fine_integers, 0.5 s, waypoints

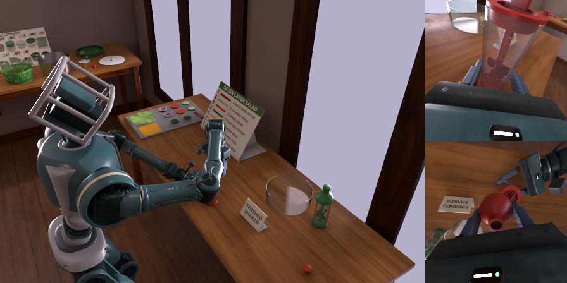R 542 -52 1005, 0 1 -100, -29 96 1, 66. L 532 -19 855, 53 -79 -32, -83 -55 -1, 58. Base. Camera -122 -1078 1961, 44 70 -55, 84 -54 -2
54177,-5159,100548,-4529,31082,129,6643,53179,-1933,85520,19187,-10380,13895,5777,0,0,0

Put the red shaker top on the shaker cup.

54660,-182,100602,-7995,30300,133,5646,53148,-1909,85513,19197,-10379,13893,4786,0,0,0
